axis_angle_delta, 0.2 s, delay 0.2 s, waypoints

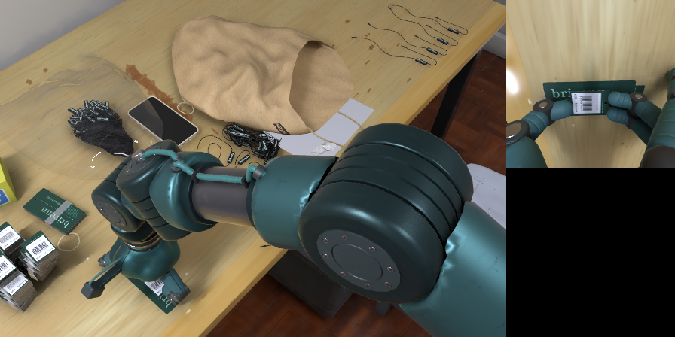R 435 576 6, 1 2 -100, 70 71 2, 38, tips 0 -30 129, 35 91 138, 12 27 130, -12 27 130, -35 91 138. Camera 29 446 799, 62 -4 -78, -6 -100 0

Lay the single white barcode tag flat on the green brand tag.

position: -0.1 -0.2 2.3; gripper: 5.0; thumb: 0.0 -0.7 0.3; index: 0.0 0.5 -0.3; middle: 0.0 0.7 0.3; ring: 0.0 0.7 0.3; little: 0.0 0.5 -0.3
